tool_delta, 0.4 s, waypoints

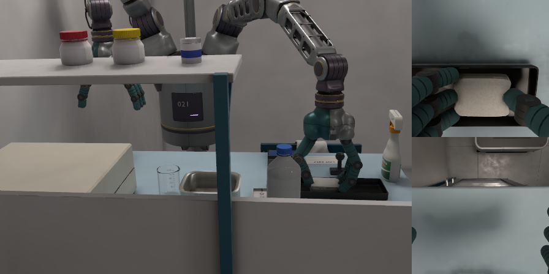R -391 401 1635, 0 100 0, 99 0 -14, 202, tips 0 -119 232, 37 116 235, 0 116 235, -37 116 235. L 351 580 1222, -1 100 -7, -99 0 15, 74, tips 0 53 232, 37 -46 234, 0 -49 235, -37 -47 235. Camera 623, -1 33 95, 100 4 0

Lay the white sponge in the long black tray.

R499501500t500500500i500500500m500500500r500500500 L503503471501501494527t500515499i500480500m500485499r500482500
